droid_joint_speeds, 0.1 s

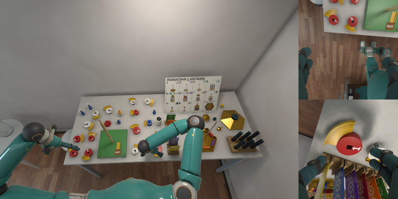R joints 122 51 -96 136 81 -95 78, 376 -148 64, 24 -35 -91, 84 54 1, 78, tips 0 -49 145, 12 47 147, -12 47 147. L joints 29 108 40 118 -53 115 -40, 320 354 318, 0 0 -100, 0 -100 0, 126, tips 0 75 145, 12 -74 147, -12 -74 147. Torso joints 377. Base. Camera 49 -87 1112, 57 -2 -82, -6 -100 -1

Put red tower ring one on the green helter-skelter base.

[-0.13, -0.02, -0.10, -0.03, -0.20, 0.04, 0.00, 0.38, 0.000, 0.021, 0.000, 0.000, -0.022, 0.000, 0.000, -0.022, 0.000, 0.00, 0.00, 0.00, 0.00, 0.00, 0.00, 0.00, 0.00, 0.000, 0.000, 0.000, 0.000, 0.000, 0.000, 0.000, 0.000, 0.000, 0.000, 0.000, 0.000, 0.00]
